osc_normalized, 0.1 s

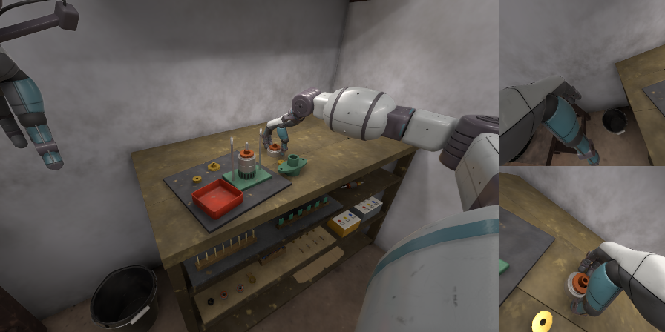R 650 -788 28, 2 -1 -100, 96 -28 2, 65, tips 21 15 153, 35 102 155, 8 98 154. L 721 -109 282, 0 0 -100, -100 0 0, 119, tips 22 14 152, 30 -130 154, 6 -130 154. Camera 233 -71 450, 52 -67 -53, -79 -61 0

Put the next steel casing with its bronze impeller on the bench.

[0.003, 0.001, 0.100, 0.000, 0.000, 0.000, -0.31, 0.000, 0.000, 0.000, 0.000, 0.000, 0.000, 0.000, 0.009, 0.000, 0.000, 0.000, 0.000, 0.000, 0.000, 0.000, -1.00, 0.000, 0.000, 0.000, 0.000, 0.000, 0.000, 0.000, 0.000, 0.000]
